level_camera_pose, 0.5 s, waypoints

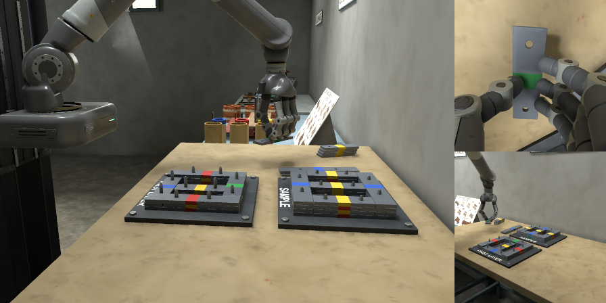R 143 235 1210, 1 100 1, 66 0 -75, 15, tips 0 -21 176, 30 18 178, 0 18 178, -30 17 179. Base. Camera 334, 0 24 97, 100 1 0
R536559553501600501566500425015t500500500i500500500m500500500r500500500 B500500500

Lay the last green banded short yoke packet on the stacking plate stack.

R515558531500600500504500400001t500523490i500488496m500488496r500488495
